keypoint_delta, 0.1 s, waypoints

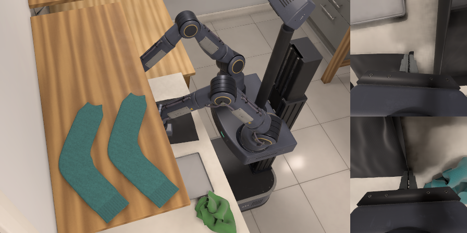R -131 1447 1082, 3 99 -10, -95 0 -30, 2. L -26 1447 864, 0 100 0, -100 0 -7, 3. Base. Camera 1466, 3 82 57, 100 -3 0

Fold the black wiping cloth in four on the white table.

R498502500494500498503500501 L497502499496499500505499500 B500500500
